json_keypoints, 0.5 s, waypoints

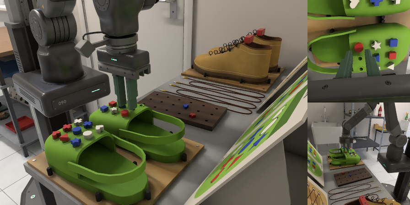R 510 -57 111, 0 0 -100, -99 -14 0, 22. Camera 926 -365 365, -65 61 -45, 70 72 -4
{"arm": {"points": [510.0, -57.8, 231.3, 531.2, -54.1, 111.4, 489.3, -60.3, 111.2]}}

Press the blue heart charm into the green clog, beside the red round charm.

{"arm": {"points": [502.9, 108.9, 216.5, 525.3, 113.9, 96.5, 479.9, 104.7, 96.6]}}
